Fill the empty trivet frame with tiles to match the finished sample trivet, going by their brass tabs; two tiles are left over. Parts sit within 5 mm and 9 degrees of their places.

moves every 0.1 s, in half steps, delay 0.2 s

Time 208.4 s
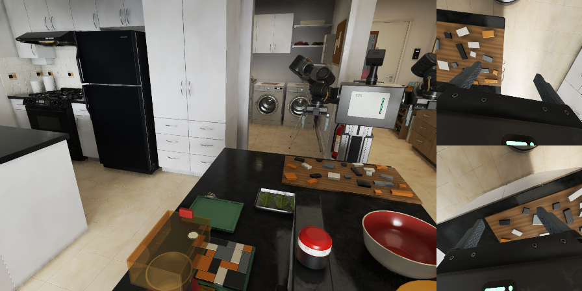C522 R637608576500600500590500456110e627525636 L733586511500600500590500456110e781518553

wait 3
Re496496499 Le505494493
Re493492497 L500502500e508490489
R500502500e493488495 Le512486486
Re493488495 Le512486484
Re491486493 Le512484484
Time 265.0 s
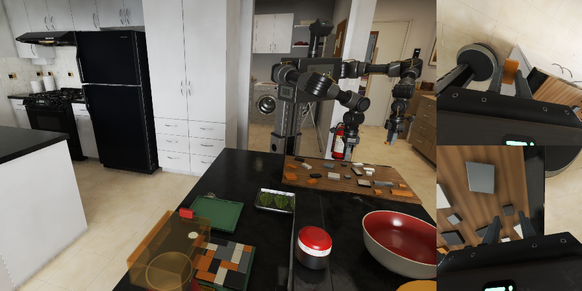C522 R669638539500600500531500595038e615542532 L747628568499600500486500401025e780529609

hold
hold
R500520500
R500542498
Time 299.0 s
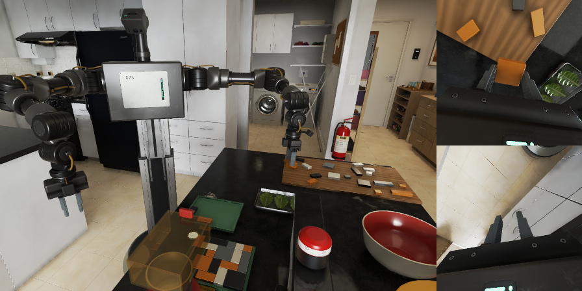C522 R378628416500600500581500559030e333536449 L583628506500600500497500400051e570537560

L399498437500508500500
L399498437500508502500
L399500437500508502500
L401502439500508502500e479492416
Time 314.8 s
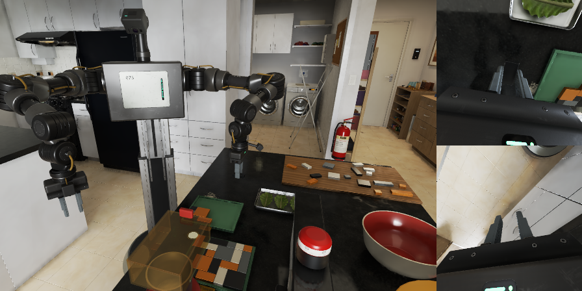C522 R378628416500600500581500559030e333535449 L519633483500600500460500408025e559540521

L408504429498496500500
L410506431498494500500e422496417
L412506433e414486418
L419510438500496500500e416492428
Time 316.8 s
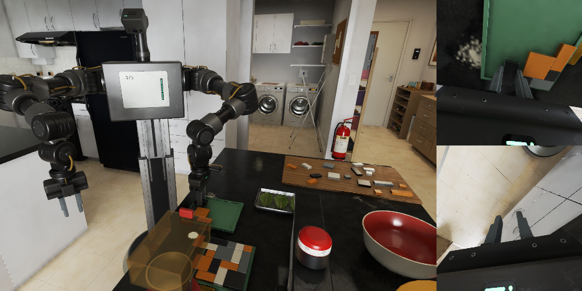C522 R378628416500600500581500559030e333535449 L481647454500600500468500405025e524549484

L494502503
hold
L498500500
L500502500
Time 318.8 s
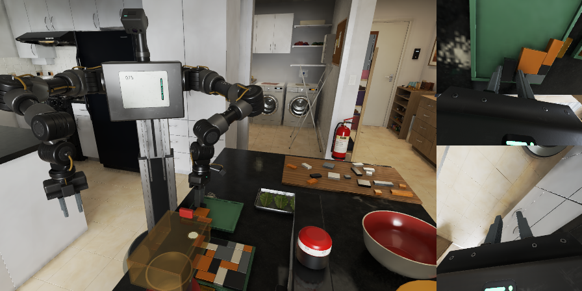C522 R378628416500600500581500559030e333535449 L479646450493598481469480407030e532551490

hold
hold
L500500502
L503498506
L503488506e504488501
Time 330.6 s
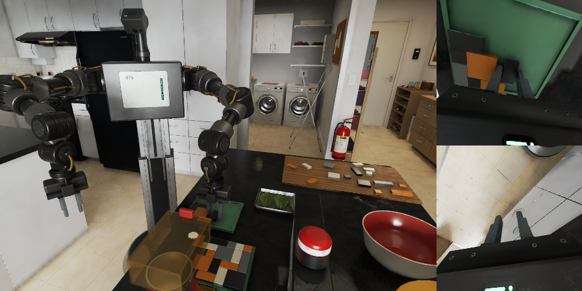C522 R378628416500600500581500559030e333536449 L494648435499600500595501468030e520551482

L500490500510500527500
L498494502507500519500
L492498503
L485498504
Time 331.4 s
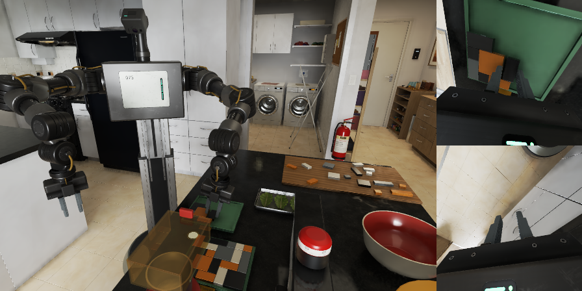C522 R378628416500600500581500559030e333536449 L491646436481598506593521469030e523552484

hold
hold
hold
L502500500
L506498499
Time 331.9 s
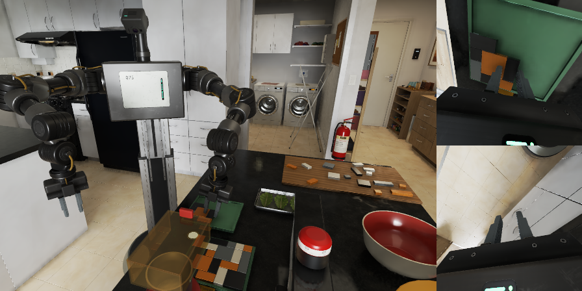C522 R378628416500600500581500559030e333536449 L490646436481598506593520469030e523552484

L506488499
L506472501500502500500
L511440508499506496500
L523416521497512494508
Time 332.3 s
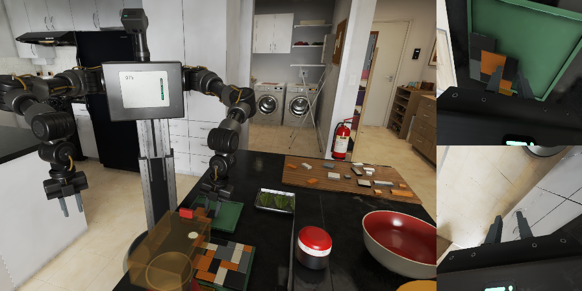C522 R378628416500600500581500559030e333536449 L491644436481598506593520469030e523552484

L549430543497516494500e560444535
L573462565497518494500e575460555
L589486577499518494500
L595490576497516494500
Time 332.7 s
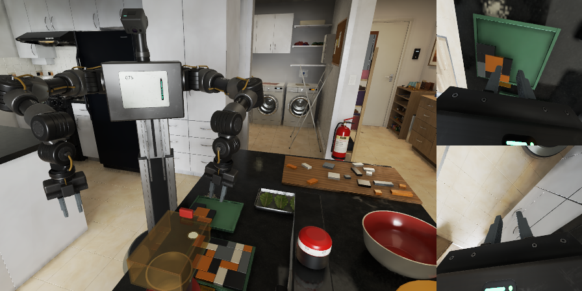C522 R378629416500600500581500559030e333536449 L498631442485599506590516461038e531543488

L597492574497516492500
L594492570497516492500
L594494568497518494500
Re498500500 L597494566497518494500e552484575
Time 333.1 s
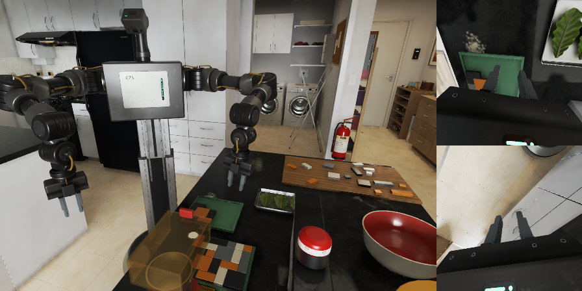C522 R378628416500600500581500559030e333536449 L519629458491599505585510449038e550538506

L601496561497516494500
L604498558497516492500
L604500556497516492500
L603498553495516495500
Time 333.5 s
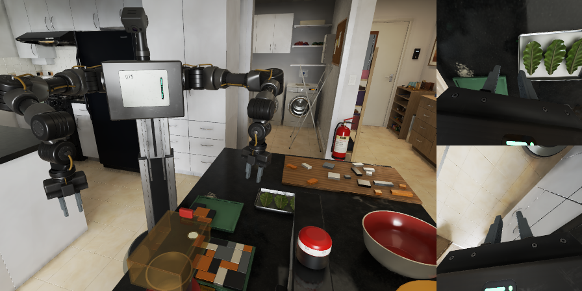C522 R378628416500600500581500559030e333536449 L540628471495600503579506439038e560536522

L607498550495516495500
L607500548495516495500
L608502544497518494500
L610506541499518496500
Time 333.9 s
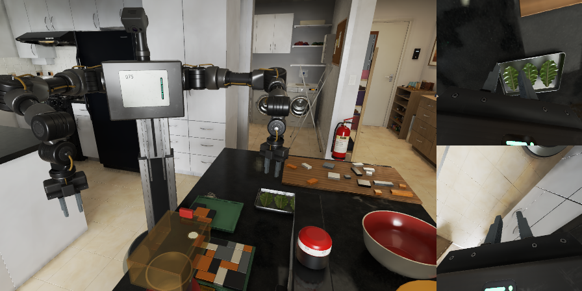C522 R378628416500600500581500559030e333536449 L561628481499600500571501430038e566536537

L609514539500516498500
L609520535500516500500e504502510
L608526532500516500500
L608528528500516498500
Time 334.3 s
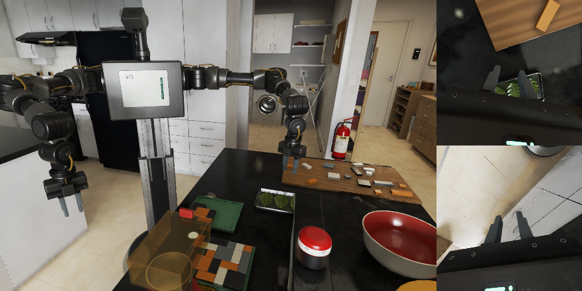C522 R378628416500600500581500559030e333536449 L580630488499600500563500423038e568537542

L595528524502516498500
L582524517500514498500
L560516511500510498500
L542512508500506498500
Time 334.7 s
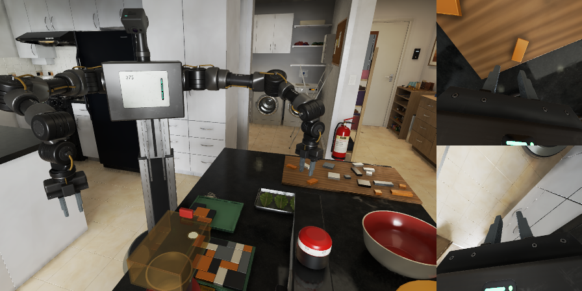C522 R378628416500600500581500559030e333536449 L601636494499600500554501416038e567539538

L521506503
hold
hold
hold
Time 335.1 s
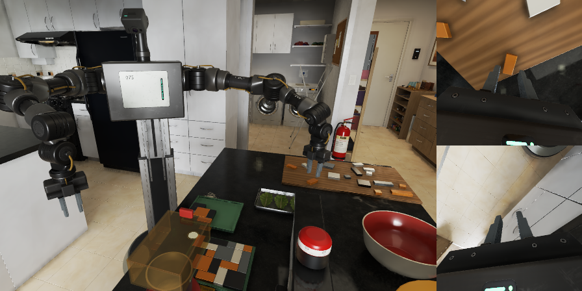C522 R378628416500600500581500559030e333536449 L609638495500600500551500414038e564543532

L498520500
L498540500
L498546500
L500536500
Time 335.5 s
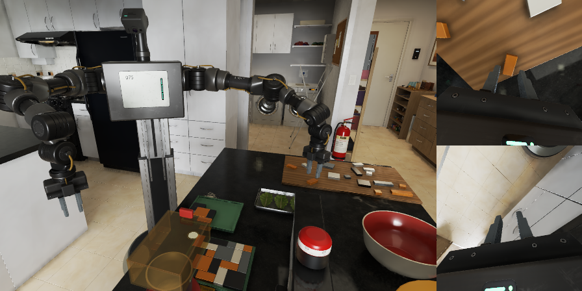C522 R378628416500600500581500559030e333536449 L608640495500600500551500414038e564544532

L500524502
L500516500
hold
L498504500
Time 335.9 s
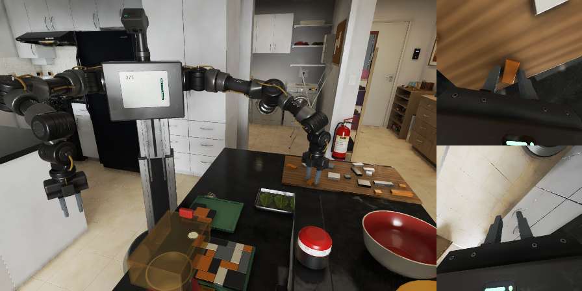C522 R378628416500600500581500559030e333536449 L608647495500600500551500414038e563549530

L500502500
L500502500500500500483
L500500500
hold
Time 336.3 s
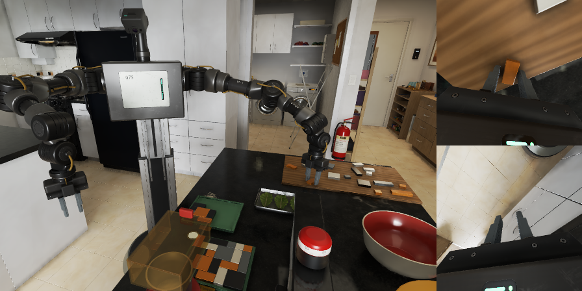C522 R378628416500600500581500559030e333536449 L608648495500600500551500414038e562551529

hold
hold
hold
L500476500
L500436500
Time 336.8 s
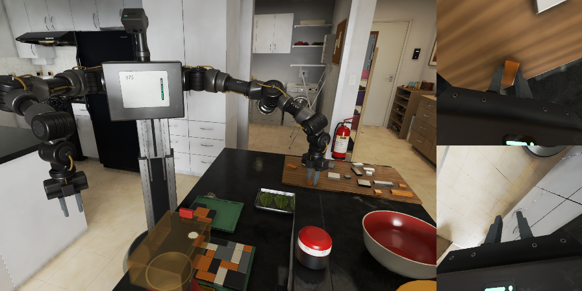C522 R378628416500600500581500559030e333536449 L608648495500600500551500414025e562551529

L498406500
L496404503
L498428502
L500464500
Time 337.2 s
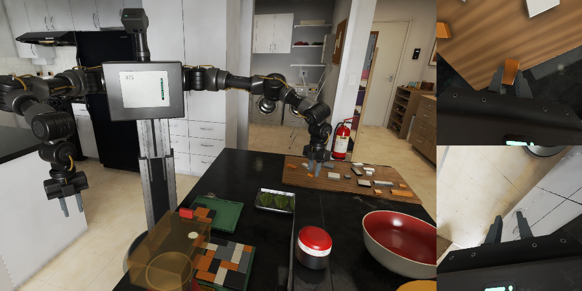C522 R378628416500600500581500559030e333536449 L608633495500600499551499414025e565540534

hold
hold
hold
L474500500500496500500
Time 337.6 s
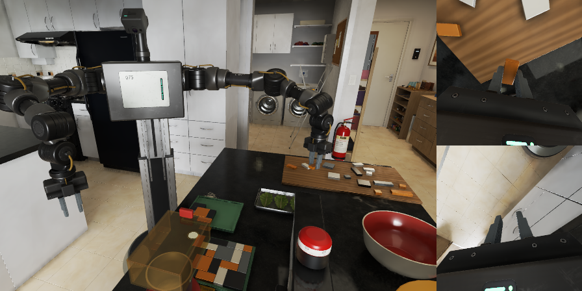C522 R378628416500600500581500559030e333536449 L608628495500600500551500414025e565538535

L443498501500492500500
L413498500500488500500
L394498498500484500500
L384498494500482500500
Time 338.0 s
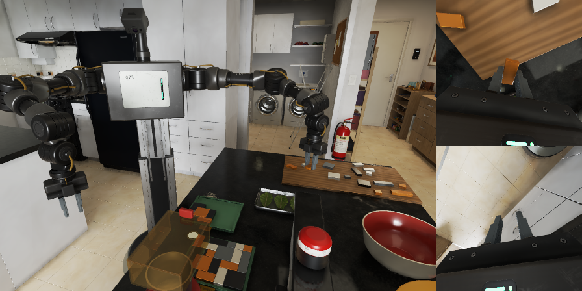C522 R378628416500600500581500559030e333536449 L601629495500600500554500416025e567537539

L381498490500482502500
L382500486500484502500
L380500484500482502500
L382500484500482502500e497494480
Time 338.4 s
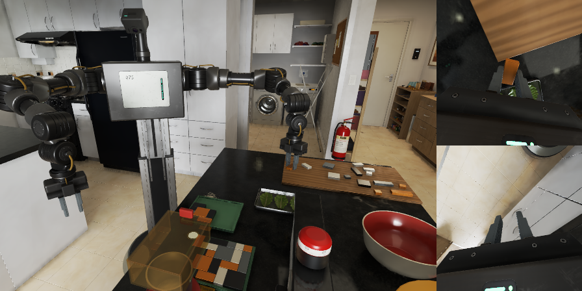C522 R378628416500600500581500559030e333536449 L579628494501600500564499423025e569537549

L383502480501482504500
L383504476501482504500
L382506472500482502500
L386506467500484500500
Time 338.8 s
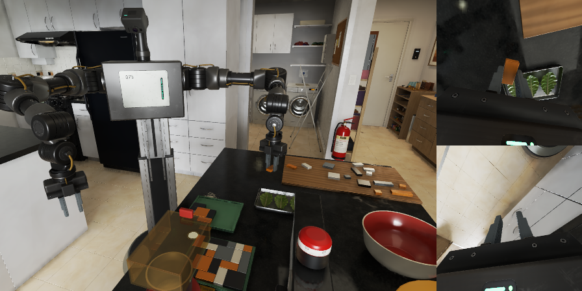C522 R378628416500600500581500559030e333536449 L555628490500600500573500432025e568537546

L388506467500484502500e475502419
L387506463500482502500e468498410
L389506461500482502500
L390510459500482500500
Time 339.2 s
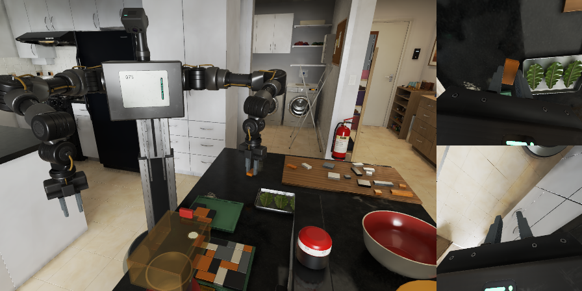C522 R378628416500600500581500559030e333536449 L532630484500600500581500441025e564538532

L392510456500482500500
L393512452500484502500e434500401
L397510449500484502500e426492402
L399510447500482500500e419496408
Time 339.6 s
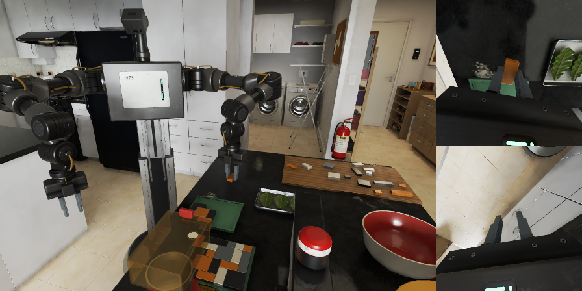C522 R378628416500600500581500559030e333536449 L510632475501600500587500452025e555539513

L400510445500482500500e416508416
L413516451498486500500
L431522460498488500500
L457526474498490500500
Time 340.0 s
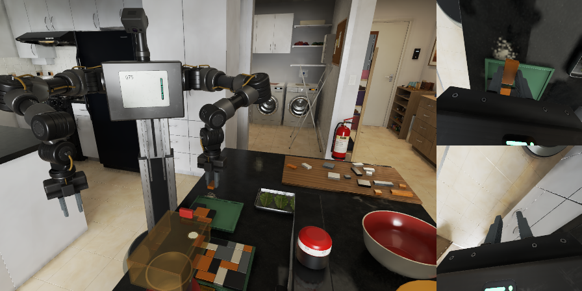C522 R378628416500600500581500559030e333536449 L490634464500600501593500462025e539539494

L482528489500492502500
L498520498
hold
hold
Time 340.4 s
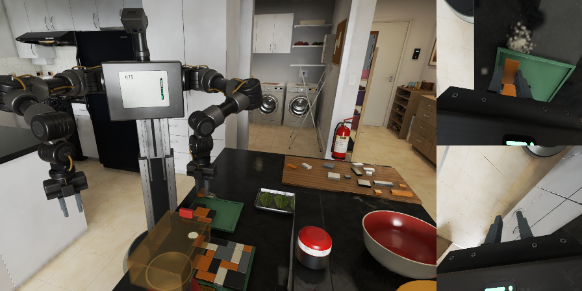C522 R378628416500600500581500559030e333536449 L482640460500600500595500468025e529544487

hold
hold
L500514498
L500528498500502498500
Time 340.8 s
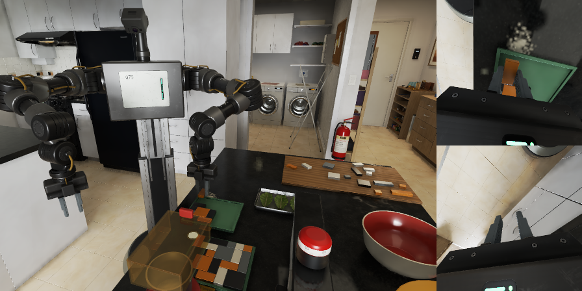C522 R378628416500600500581500559030e333536449 L482640460500600500595500468025e530544487

L500532500
L500524500
L500516500
L500508500
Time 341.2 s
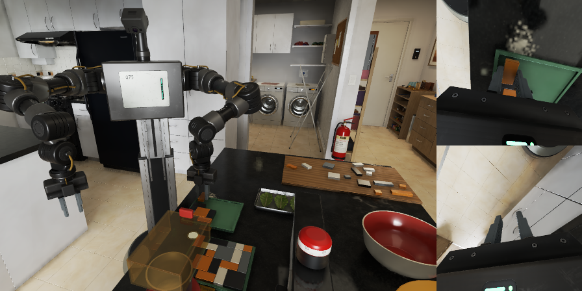C522 R378628416500600500581500559030e333536449 L482645460501600500595500468025e528548487

L499502496
L497502494
L497502494
hold
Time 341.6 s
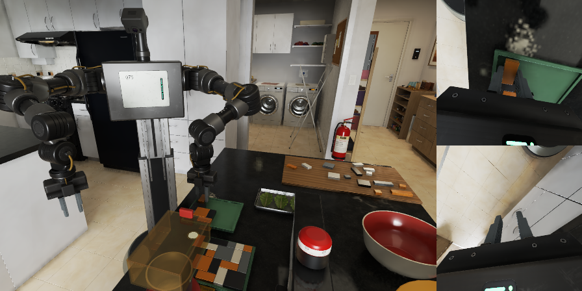C522 R378628416500600500581500559030e333536449 L482647459501600500595500467025e528549487

L499504496
L500508498
L500508498
L500506500498500500510
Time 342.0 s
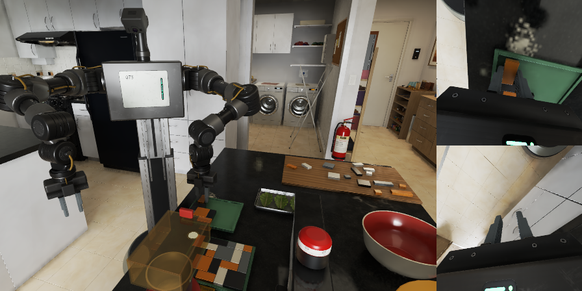C522 R378628416500600500581500559030e333536449 L482648459501600500595499468025e527550487

L500504500498500500505
hold
hold
L500498500500500502500
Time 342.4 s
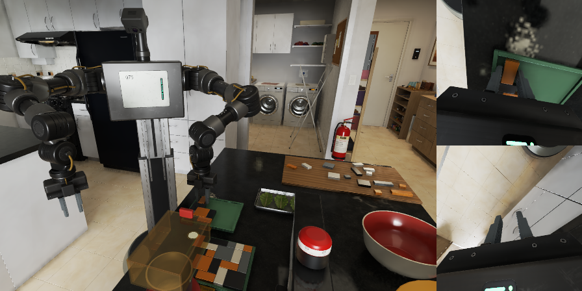C522 R378628416500600500581500559030e333536449 L482649459501600500595499468030e528550487

L500496500503500506500
L500494500504500510500
L498494502504500514500
L498494502504500514500
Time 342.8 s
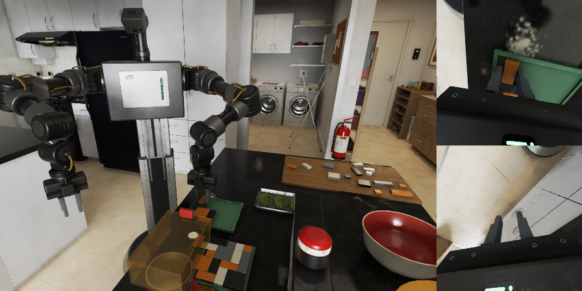C522 R378628416500600500581500559030e333536449 L482648459497600501595503468030e529550488

L496496503504500510500
L492498501
L486500502
L481500505e488496490
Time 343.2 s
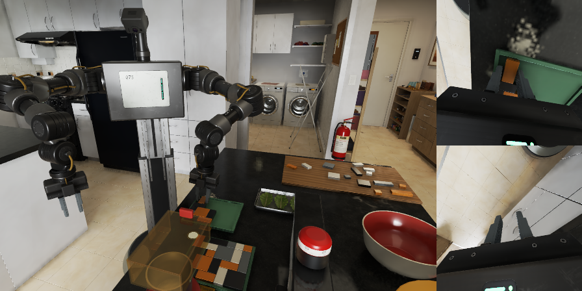C522 R378628416500600500581500559030e333536449 L481647459490599503594510468030e531551490

L481500505
L485500506
hold
L496500503
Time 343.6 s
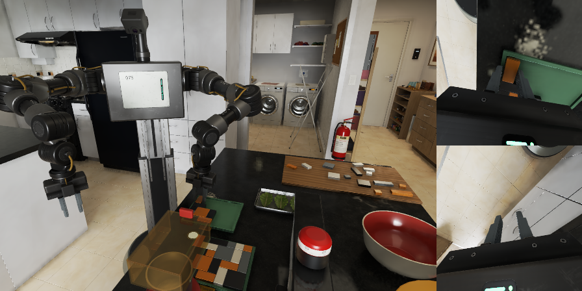C522 R378628416500600500581500559030e333536449 L478647460491600503594510468030e530550488

hold
hold
L500500502
L506498501
L506488501
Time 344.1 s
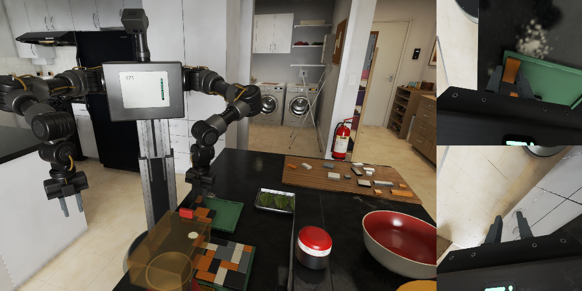C522 R378628416500600500581500559030e333536449 L478647460491600503594510468030e529550488

L506472501
L511442508500494498500
L523420521500488498508
L550436545500486498500
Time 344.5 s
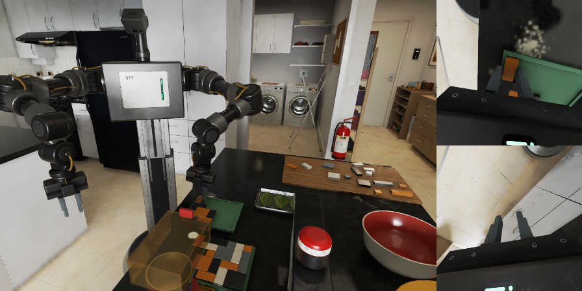C522 R378628416500600500581500559030e333536449 L479643460491600503594510468030e532547489

L575474567499486496500e570480562
L589498577499486496500e579490579
L593504576500486498500e574496584
L593504574502486498500e571498590
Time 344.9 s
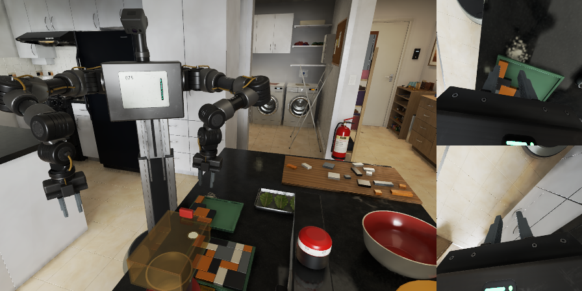C522 R378628416500600500581500559030e333536449 L490633470493600501597507477038e545541500

L593504574502486498500e568498599
L592502571499486496500e561498602
L594504570499484496500e556500609
L598502568499484496500e548498612
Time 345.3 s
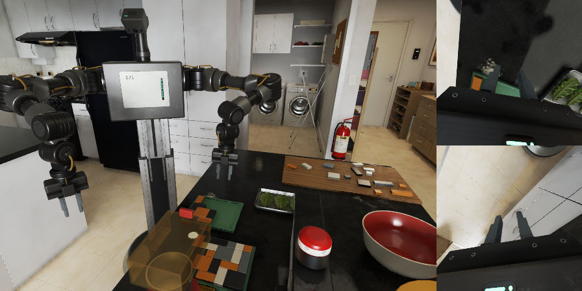C522 R378628416500600500581500559030e333536449 L507634483494600501599506486038e556541515

L602504567501486496500e542496615
L601504563501486496500e531498608
L601504561501486496500e525496609
L600502559499486496500
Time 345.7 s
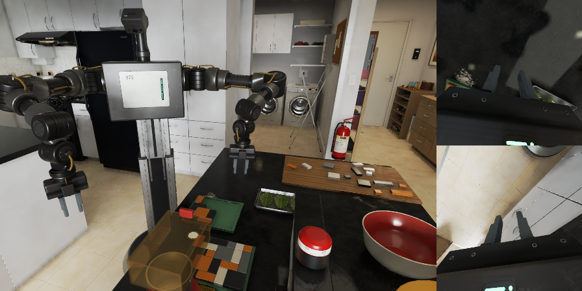C522 R378628416500600500581500559030e333536449 L529635498496600500600504497038e568540543

L602502559499486496500
L604504556501484496500
L606504554501484496500
L607504552502486498500
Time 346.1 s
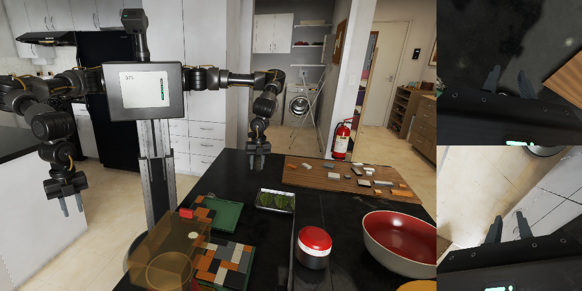C522 R378628416500600500581500559030e333536449 L547635509498600499600502506038e570540559

L607502548500486498500
L609502548500486498500
L608502546500486498500
L608502544500486498500
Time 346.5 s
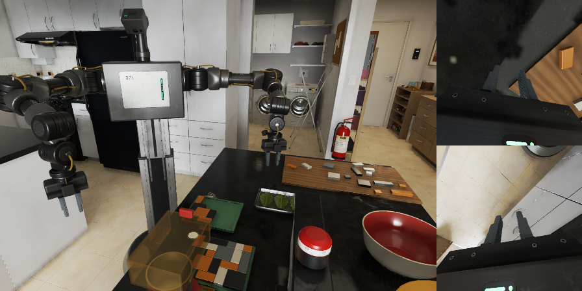C522 R378628416500600500581500559030e333536449 L571636520499600500598501518038e570540576

L610504541500486498500
L611504539500484498500
L611502535500484498500
L600502529500488498500
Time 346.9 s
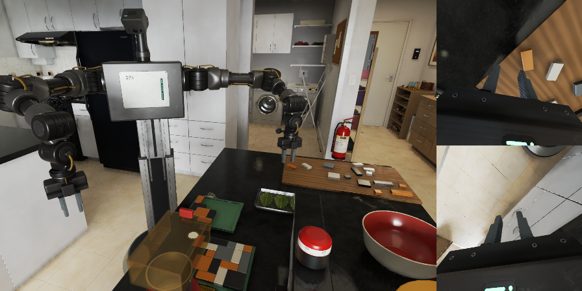C522 R378628416500600500581500559030e333536449 L594637529500600500596500527038e569540578

L583502525502490500500
L561502517502492500500
L542500510
L521500505500498498500
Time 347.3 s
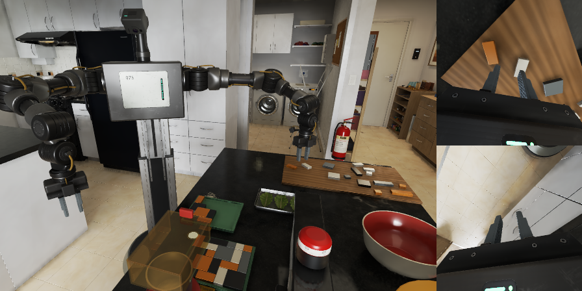C522 R378628416500600500581500559030e333536449 L611637535499600500594501535038e570541572

hold
hold
hold
hold
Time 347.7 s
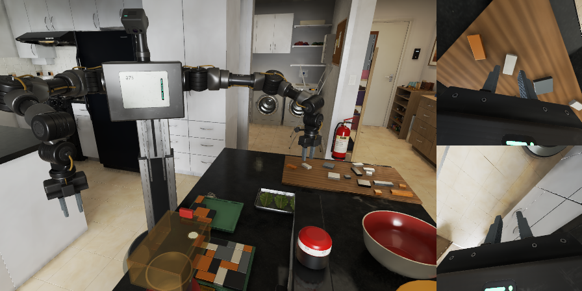C522 R378628416500600500581500559030e333536449 L617637536500600500593500537038e570542568

L500522498
L500542498
L500548500
L502536500
